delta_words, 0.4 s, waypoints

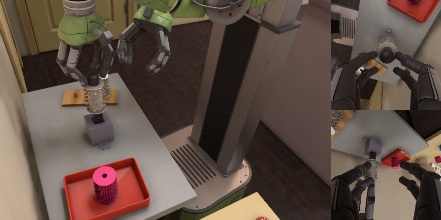R -37 395 601, -28 74 -61, 91 -1 -43, 56, tips 18 -36 146, 18 36 146, -18 36 146, -18 -36 147. L -149 389 539, 0 100 0, -70 0 -72, 34, tips 18 25 147, 18 -25 146, -18 -24 146, -18 25 146. Base. Camera 591, 5 67 74, 100 -7 0

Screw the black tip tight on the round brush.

R right 0 open 1t500500500i500501500m500500500r500499500 L left 4 near 16 ccw 56 close 1t500500500i500500500m500500500r500500500 B500500500
